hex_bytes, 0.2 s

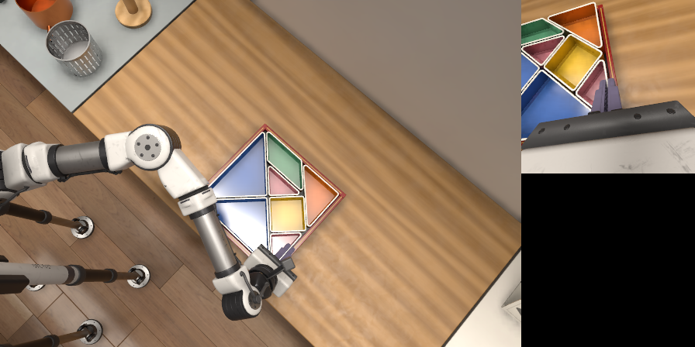R 62 1104 68, 47 72 52, 74 0 -67, 2. Base. Camera 1149, 0 97 23, 100 0 0

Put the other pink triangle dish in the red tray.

8008008007F780380BDE5800800800
